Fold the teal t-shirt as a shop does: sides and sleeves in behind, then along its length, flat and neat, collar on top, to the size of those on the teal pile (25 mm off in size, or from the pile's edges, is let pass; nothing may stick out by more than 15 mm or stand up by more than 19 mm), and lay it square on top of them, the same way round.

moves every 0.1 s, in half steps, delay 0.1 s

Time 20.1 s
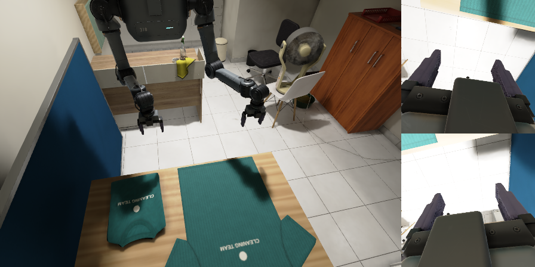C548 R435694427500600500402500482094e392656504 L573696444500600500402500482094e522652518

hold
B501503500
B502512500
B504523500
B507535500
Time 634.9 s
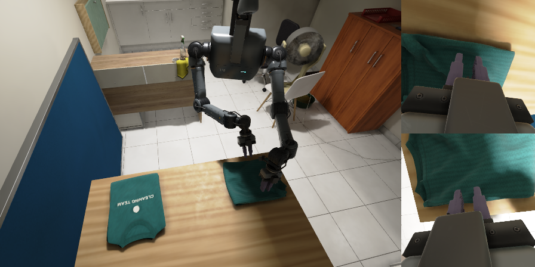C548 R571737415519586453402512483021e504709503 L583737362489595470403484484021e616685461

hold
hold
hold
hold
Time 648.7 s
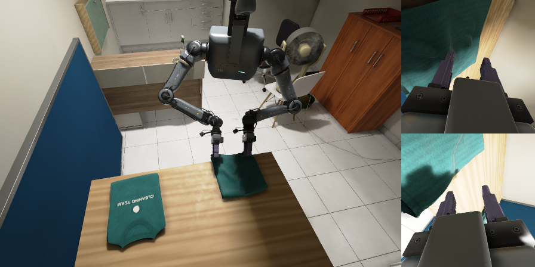C548 R523739417496551414504414449049e447687496 L572739419492552415505415448050e653706495

R489500515490504500500 L491498508489502498500
R492500512492504500500 L493500507492502500500
R494498511492504500500 L495498505492502500500
R495498513492502500500 L493498506492502500500e492510512
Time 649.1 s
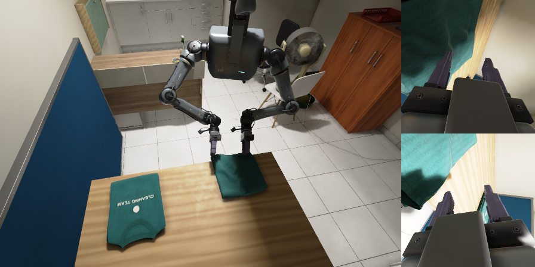C548 R520738421494542410501409458057e451682489 L570738421491543410503410457057e650708496

R509500516493500497500e513540522 L493498506492502500500e491512516
R520500518495498495500e500594578 L493498507492502500500e493510514
R493500516492502500507e490614620 L494498509492502500507e492508512
R462496522482508504500e494596620 L487498515485502499500e488516521
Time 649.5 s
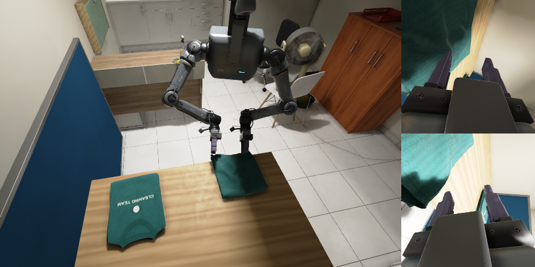C548 R521738424495538408499407462057e453691495 L568738422490537408502407463057e648710498

R453494538474510503511e502568598 L478496521477504497512e481524537
R463496546473510499500e505550583 L476496523474506495500e482524542
R474498542477508499513e505538575 L480498522477506497500e484520542
R484498530482504500500e504528558 L487498515484504499500e488516533
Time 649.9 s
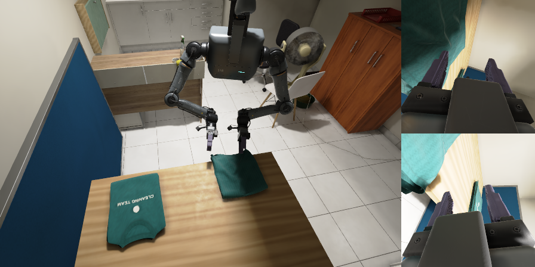C548 R513737432488523403499403477068e453707517 L564737427487523404499403477069e645714505

R488498519488502500500e502518540 L489498508490502500500e493510524
R492498510494502499500 L495498503494502499500e495506513
L498500500
hold
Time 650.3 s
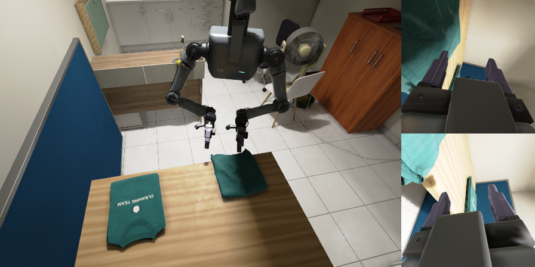C548 R510737437485514402498401486070e453712526 L562737429485514402498401486069e643717511

hold
hold
B497497506
B491489520
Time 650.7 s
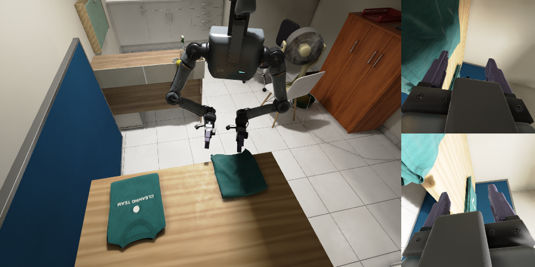C548 R510737437485514402498401486070e453712526 L562737429485514402498401486069e643717511

B484478537
B478469551
B474464560
B473463563
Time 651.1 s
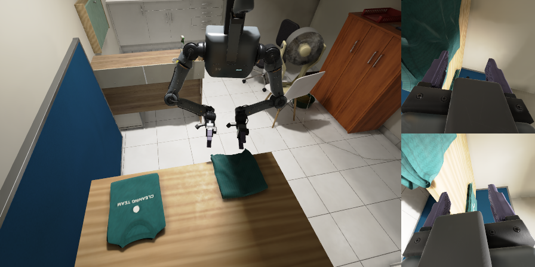C548 R515737440495514401499401486070e449712524 L567737438495514401499401486069e639717528

B475464561
B478468553
B483476541
B490486525
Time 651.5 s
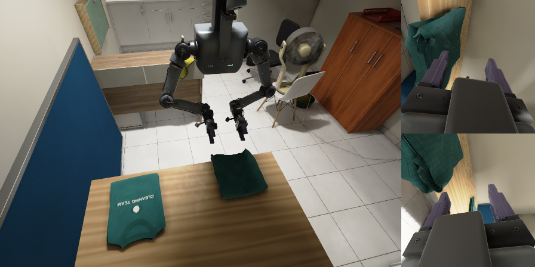C548 R521737448514514402502401486070e441712518 L573737456513514402502401486069e628717557

hold
hold
hold
hold
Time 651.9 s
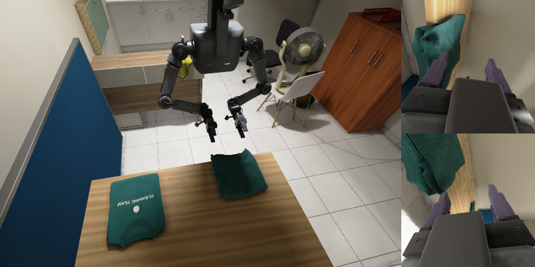C548 R523737450518514403502401486070e440712516 L574737459518514403503401486069e624717563

hold
hold
hold
hold
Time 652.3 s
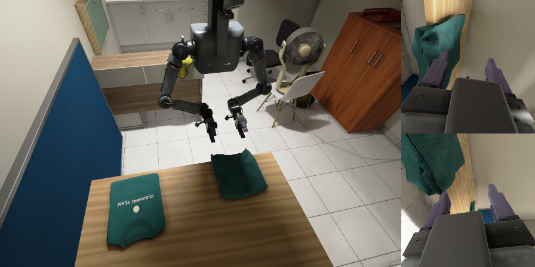C548 R522737450518514403502401486070e440712516 L574737459518514403503401486069e624717563

hold
R500502500 L500502500
R500512500e500512500 L500512500e500512500
R500526500e500528500 L500526500e500528500
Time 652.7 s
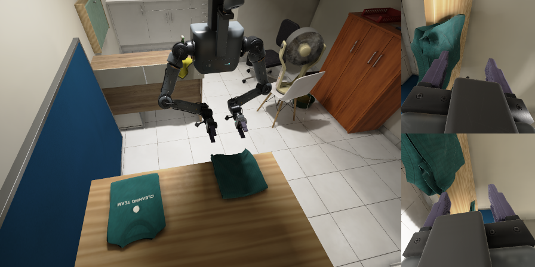C548 R522737450518514403502401486070e440712516 L574737459518514403503401486069e624717563

R500540502e500540500 L500540500e500540500
R500550500e500544502 L500550500e498544500
R500552500e500544502 L500552500e498544500
R500544500e500542500 L500544500e500542500
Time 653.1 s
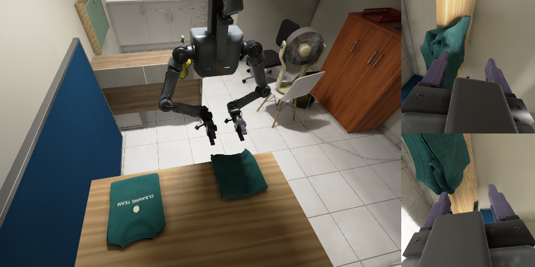C548 R522746450518514403502401486070e440719516 L574746459518514403503401486069e624724563

R500540500e500540500 L500540500e500540500
R500538500e500540500 L500538500e500540500
R500534500e500540498 L500534500e502540500
R500522500e497532496 L500522500e502534500
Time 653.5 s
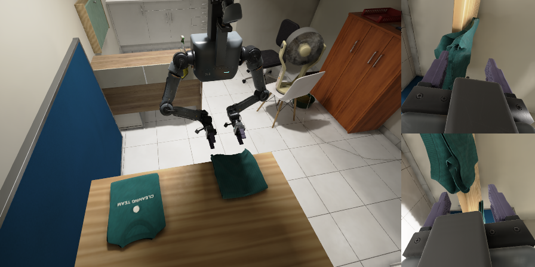C548 R522755450518514403502401486070e440729516 L574755459518514403503401486069e624734563

hold
hold
hold
hold
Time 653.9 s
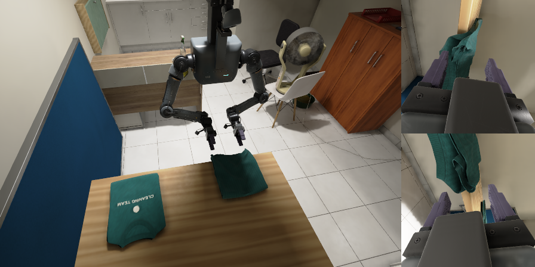C548 R522758450518514403502401486070e440733516 L574758459518514403503401486069e624738563

hold
R500504500 L500504500498500500503
R502508498498500498506e501508514 L500506498498500498507e492506510
R503510495494500499500e502510520 L501510496496500499500e489508515
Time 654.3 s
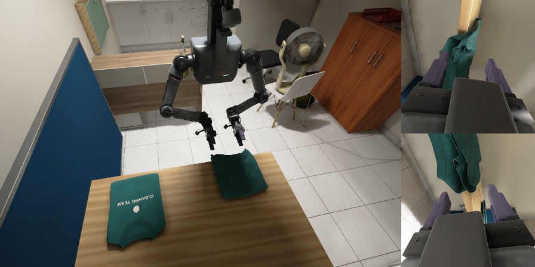C548 R523758450518513403502401487070e440733516 L574758459518513402503401487069e624738563

R501514496494500499513e506510517 L501516496494500499515e488506513
R502518491491500498500e508512521 L503520493491500498500
R503520487489500498516e513516526 L504520489489500498508
R505520485487500498500e516516527 L505518485487500498500
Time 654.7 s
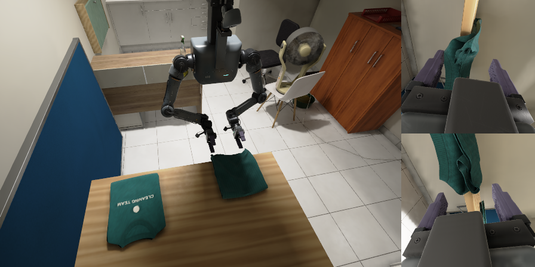C548 R523762448518507402501400493089e441735520 L574762457518508402501400493090e621739565

R505518483487500498500e517514525 L504518481487500498500
R504514481491500498500e516510517 L504514479491500498500
R505510476e514506509 L503510477496500499500
R505508473498500498500e511506506 L505508474496500499500
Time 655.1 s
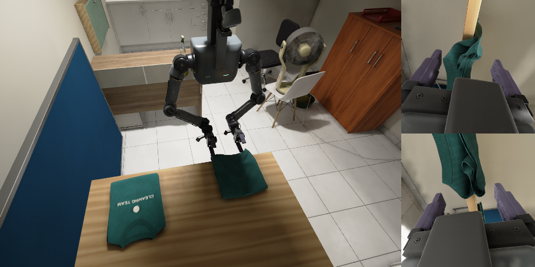C548 R524765444518500402500400500091e445738525 L575765453518500402500400500092e618740562

R505508473496500499500e512504500 L507508472
R507506472e513502493 L506506470
R506504470498500500500 L506504470498500500500
R506502470 L506502470
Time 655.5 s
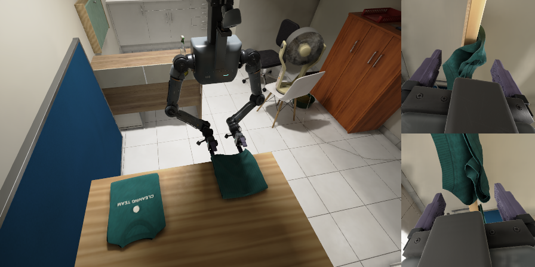C548 R525767437518497402499400503091e448739525 L577767447518498402500400502092e616741559

R507500472 L505500473
R507500472500500500500 L505500473
R504500471 L507502472
R504500471 L507500472
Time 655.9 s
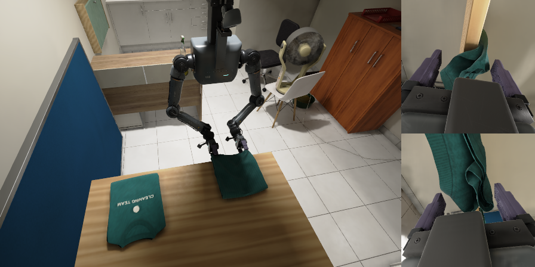C548 R526767431518496402499400504091e451739522 L578767440518497402500400503092e614740555

R507500472 L505500473
R507500472 L505500473
R505498473502500500500 L507498472502500500500
R503496475504500501500 L505496474504500501500
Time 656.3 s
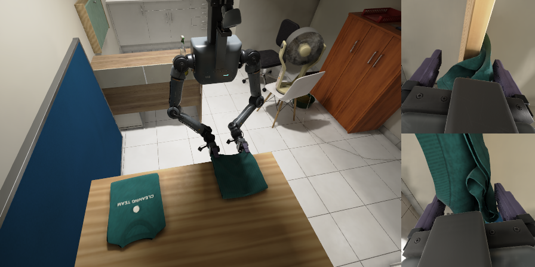C548 R528767425518497402499400503091e454739519 L579767434518497402500400503092e613740552

R504494479507500503500 L504494479506500501500e507492484
R503490485507500503500 L501490485506500501500e512492487
R503490493506500501500 L503490493506500501500
R502492498 L502492498504500501500
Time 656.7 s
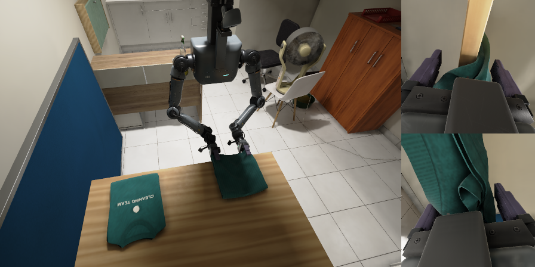C548 R528765420518501402501400499091e453737517 L579765430518501402500400499092e614739549

R500494500504500499500 L500494500502500502500
L500496500
R500498500
hold
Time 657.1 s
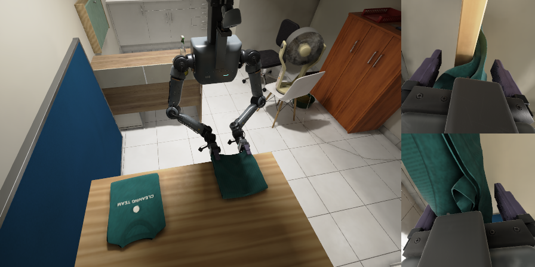C548 R528764420518504402500400496091e452737516 L580764430518503402501400497092e615738549

R500500500
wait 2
R500498500 L500498500502500500500
R500496502 L500496500
R501492504502500502500 L500492502
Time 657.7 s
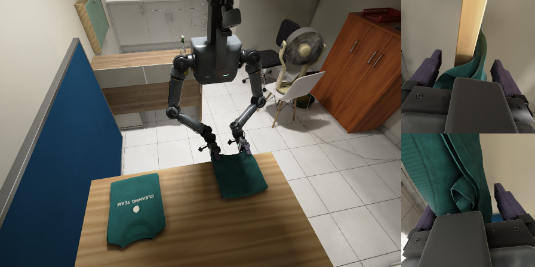C548 R528764420518504402500400496091e452737516 L580764430518504402501400496092e616738549

R499492504 L499490506502500500500
R497492507504500501500 L498492509504500501500
R498494511504500501497 L498494509506500501496
R498494513506500501500 L496494511506500501500
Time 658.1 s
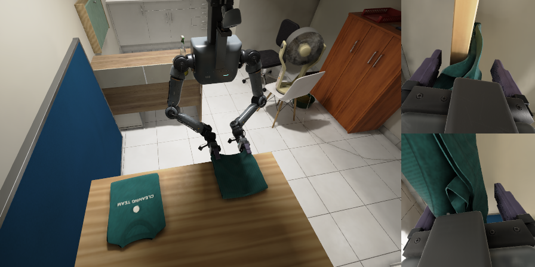C548 R528762421518506402501400494091e450737517 L579762431518506402501400495092e617738550

R497494515506500501500 L499494515507500503495
R497496515506500501500e485494497 L499496515507500503500
R497498515506500501495e487494497 L497498515506500501500
R496496511504500501500e490498502 L497498513504500501495
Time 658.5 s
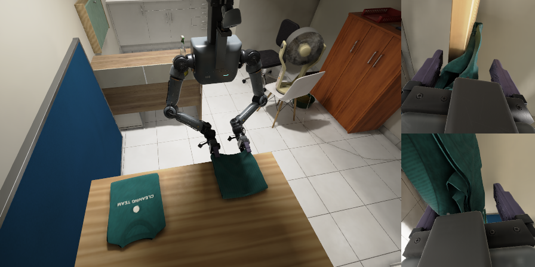C548 R528761425518511402502401489088e447736517 L579761434518511402502401489087e619738552

R498496511502500502495 L498498511
R498494509500500500500 L498494511500500500495
R499492506496500499495 L500490508498500498500
R499492506494500499500 L499490506494500499495
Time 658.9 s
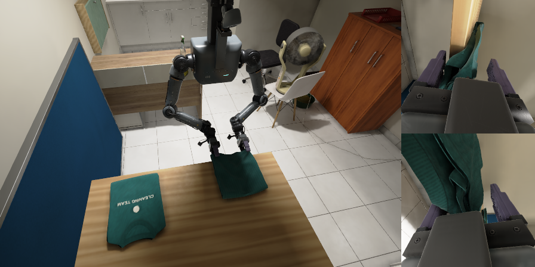C548 R527760427518513402502401487078e446736517 L578760437518513402503401487077e620738553

R499492506494500499495 L499492504492500500500
R499492506491500498500 L497494507491500498495
R499494506491500498495 L497494507491500498500
R499498506494500499500 L499496504493500497495
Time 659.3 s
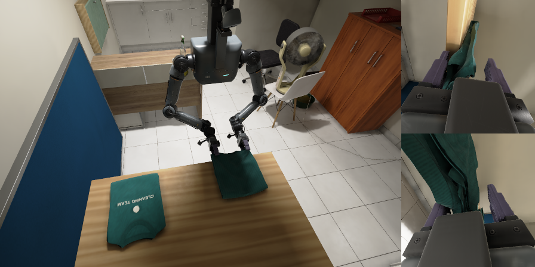C548 R527758428518507402501400493068e446736518 L578758438518508402502400492067e620738554

R498498502496500499495 L500500502496500499500
L500500500498500500495
R500500500498500500495
L500500500500500500495
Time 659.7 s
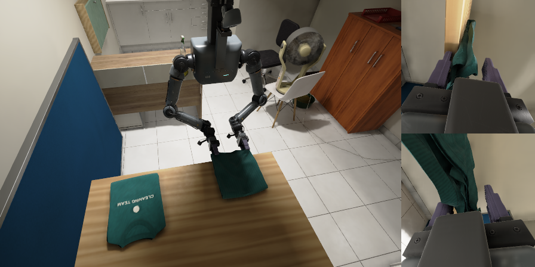C548 R527758429518504402500400496058e446737519 L578758439518504402501400496057e619738554

R500500500500500500497
hold
hold
hold
hold
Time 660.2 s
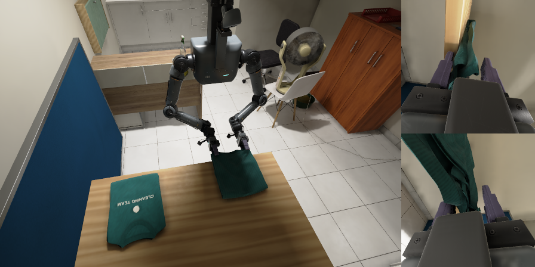C548 R527758429518503402501400497050e446737519 L578758439518504402501400496052e619738554

L500500500500500500497
L500500500500500500497
R500502500500500500495 L500500500500500500495
R500504500 L500504500
R500506500 L500506500500500500495
R500508500 L498508500
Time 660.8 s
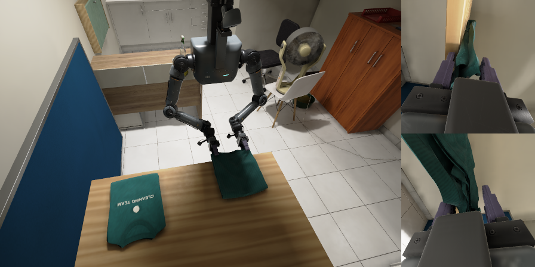C548 R527758429518503402501400497050e446737519 L578759439518504402501400496042e619738554

R500510502 L498510500500500500495
R500510502 L500510500
R500510500 L500510500500500500495e499500494
R502510500500500500495 L500510500
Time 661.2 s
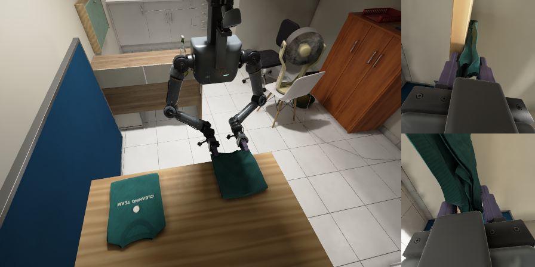C548 R527761429518503402501400497045e447737519 L578761439518504402501400496032e618739555

R500508500 L500508500498500500495
R500508500500500500495 L500508500
R498508500 L500506500500500500495
R500504500500500500495 L500502500
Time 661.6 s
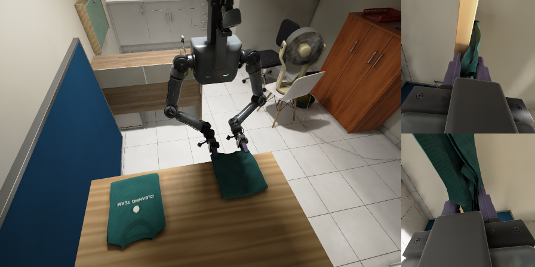C548 R527763429518503402501400497035e448737520 L578763439518503402501400497023e618739554

L500500500500500500495
R500498500500500500495
L500500500500500500495
R500500500500500500495
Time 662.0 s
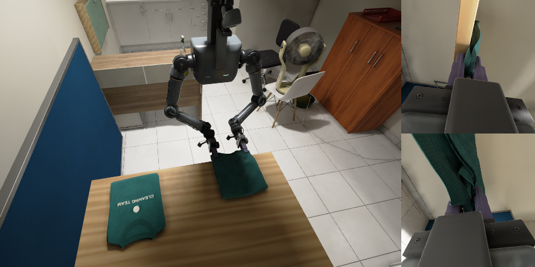C548 R527763429518503402501400497025e448738520 L578763439518503402501400497013e618739554

L500502500502500500496
R500500500500500500495
L500500502500500500497
R498500500500500500495
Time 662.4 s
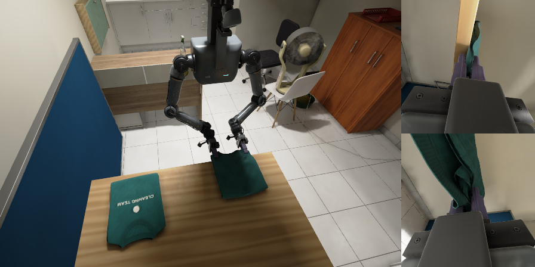C548 R527763429518503402501400497016e448738520 L578763439518504402501400497011e618739554

L500502500500500500497
R500502500500500500497 L500502500
hold
R500502502502500500497
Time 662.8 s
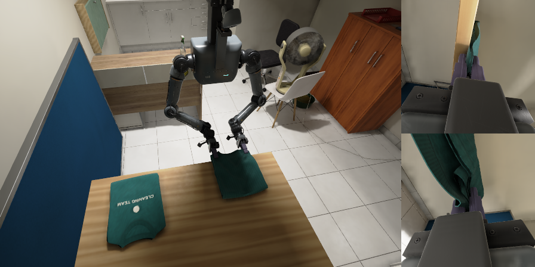C548 R527762429518503402501400497010e448738520 L578763439518503402501400497011e618739554

hold
hold
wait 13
R500498500502500502500 L500496500502500500500
R500494498 L502492498504500501500
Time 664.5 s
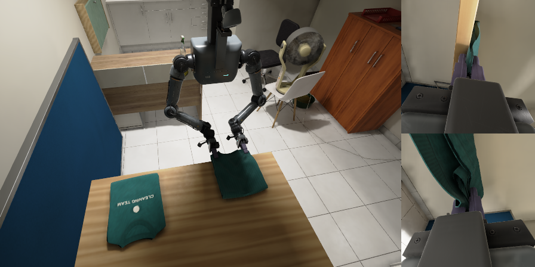C548 R527762429518503402500400497009e448738520 L578763439518503402501400497011e618739554

R499486494504500501500 L503484495504500501500
R500476492506500501500 L502476491506500501500
R502466487509500502500 L502468487509500502500
R503462485511500502500 L505460485509500502500
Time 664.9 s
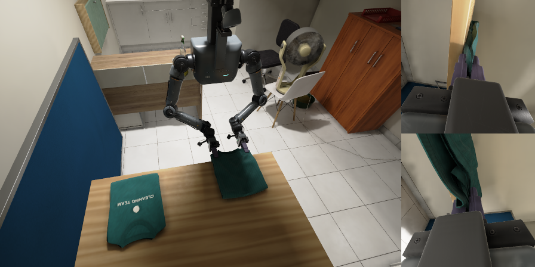C548 R527759428518506402501400494009e446737519 L578759438518507402501400493011e620738554

R503460483511500502500 L505458483511500502500e517488482
R502458481511500502500 L505458483511500502500e516486480
R502456479513500503500 L504458481513500502500e512488481
R502458481515500503500 L506458480515500503500e510490480
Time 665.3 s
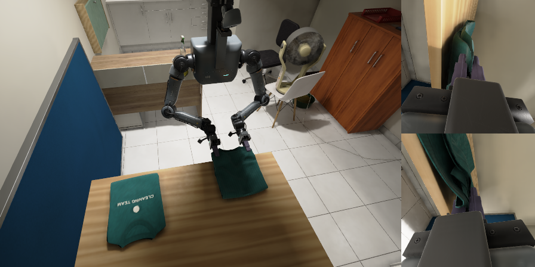C548 R527750424518514403503401486009e444734515 L579750434518515403503401486010e623736551

R502458479515500503500 L506458480515500503500e510490478
R504460479515500503500 L506458478515500503500e507488476
R505460476515500503500 L506460478515500503500e503488475
R505460476515500503500 L505460476515500503500e503488473
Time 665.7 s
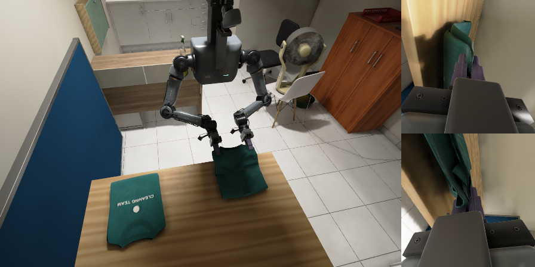C548 R528741420518526405505403474009e443731510 L580741430517526405505404474010e625733546

R503458477515500501500 L503460477515500503500
R503460477515500503500 L505460476515500503500
R503460477515500503500 L503460477515500503500
R505460476515500503500 L505460476515500503500
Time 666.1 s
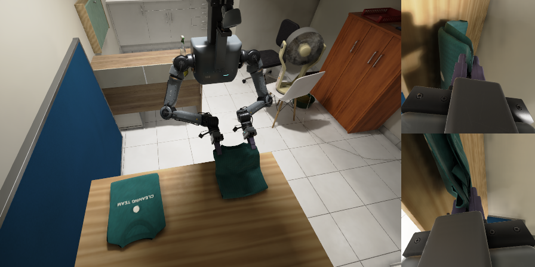C548 R529732415517537409507407463009e445729505 L581732425517537409507407463010e625731540

R505462476515500503500 L505460476515500503500
R504466479515500503500 L506466478515500503500
R502470481513500502500 L505472483513500502500
R501476485509500502500 L503476485509500502500
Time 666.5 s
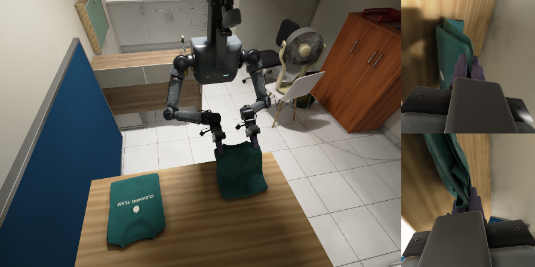C548 R530724410516548414509412453009e451729502 L582724419516548414509412453010e620730534

R502484491506500501497 L502482489506500501500
R503490493504500501500 L501490494504500501500
R501496496
hold
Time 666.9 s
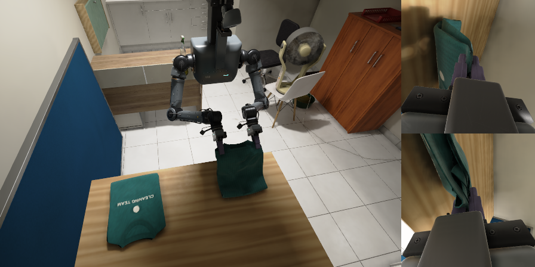C548 R530720407516553417510415448009e457729501 L583720417515553416510415448010e615730531

R498500500500500500505
L500500500
hold
hold
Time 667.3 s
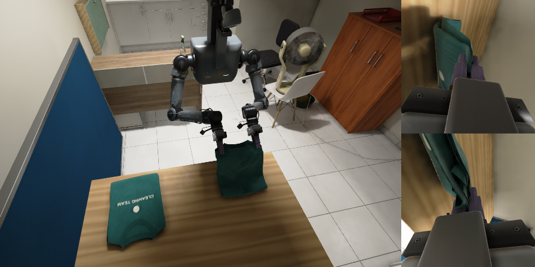C548 R530720407516553417510415448009e457729501 L583720417515553417510415448010e615730531

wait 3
R500498500 L500498500
R500492500e498490498 L500492500e506490499
R500482500e498478498 L500482500e504478499
R500470500e500468500 L500470500e500468500
R500462500e502462500 L500462500e500462500
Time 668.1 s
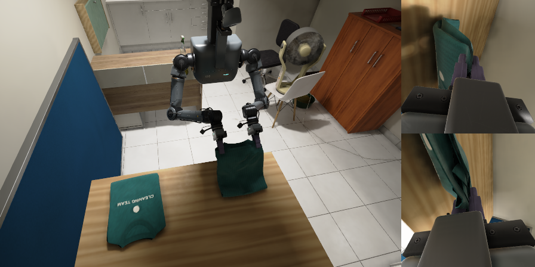C548 R530717407516553417510415448009e457727501 L583717417515553416510415448010e616728530

R500452500e502458498 L500452500e501458496
R500450500e501458496 L502450500e501456496
R500452500e501458496 L500452498e499458496
R500460500e500460500 L500460500e500460500
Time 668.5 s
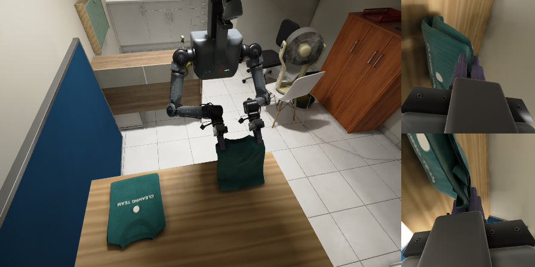C548 R530707407516553417510415448009e457718501 L583707417515553417510415448010e616719530

R500464500e500460500 L500464500e500460502
R500462500e500460500 L500462500e500460500
R500458500e500460498 L500458500e500460498
R500460500e500460500 L500460500e500460500
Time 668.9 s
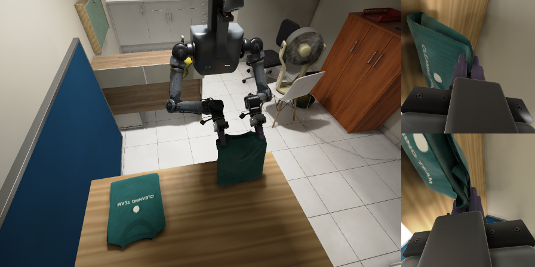C548 R530698407516553417510415448009e457709500 L583698417515553417510415448010e616710530

R500460500e500460500 L500460500e500460500
R500460500e500460500 L500460500e500460500
R500460500e500460500 L500460500e500460500
R500460498e500460500 L500460500e500460500
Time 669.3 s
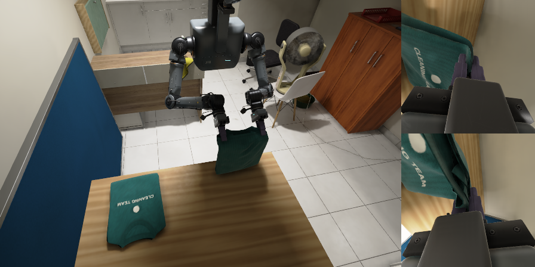C548 R530689407516553417510415448009e457700500 L583689417515553417510415448010e616701530

R500460500e500460500 L500460500e500460500
R500460500e500460500 L500460500e502460500
R500462500e500460500 L502462500e502460500
R500462500e498460500 L502462500e500460500
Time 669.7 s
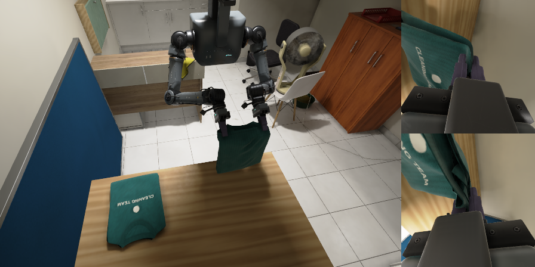C548 R530680407516553417510415448009e458691500 L583680417515553417510415448010e616692530

R500464500e498460502 L500466500e498460502
R500472500e497462505 L500474500e499464506
R500484500e498476502 L500484500e501476504
Re500492500
